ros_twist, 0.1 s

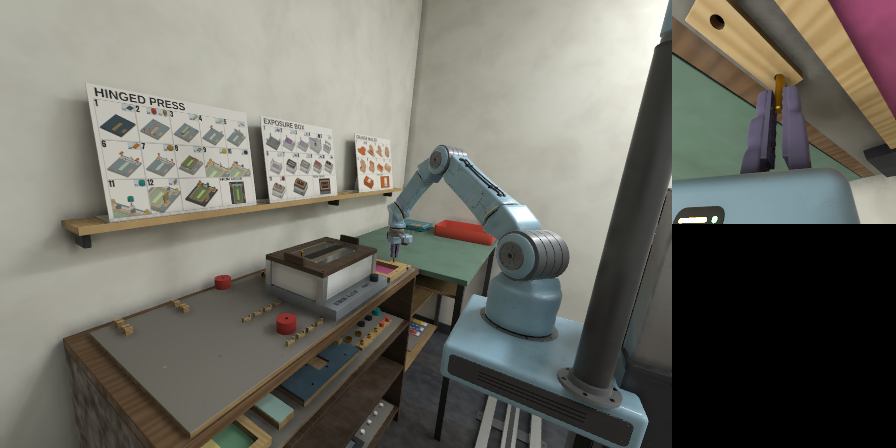R 542 -357 859, 0 0 -100, 51 86 0, 6. Base. Camera 70 826 1254, 54 -82 -21, -83 -56 6

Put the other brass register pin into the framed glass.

twist: {linear: {x: 0.017, y: 0.055, z: 0.114}, angular: {x: 0.00, y: 0.00, z: -0.18}}
gripper: {position: 0.000}
cmd_vel: {linear: {x: 0.000, y: 0.000}, angular: {z: 0.00}}
